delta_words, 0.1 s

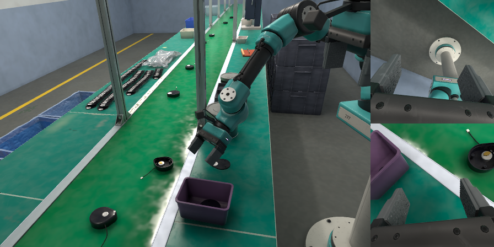R 26 513 737, -64 61 -47, -57 5 82, 84. L 295 162 483, 0 100 0, -12 0 99, 94. Camera 591, -2 47 88, 100 5 0

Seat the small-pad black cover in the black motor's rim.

R right 16 down 3 away 8 tipaway 1 cw 2 tipright 1 L right 0
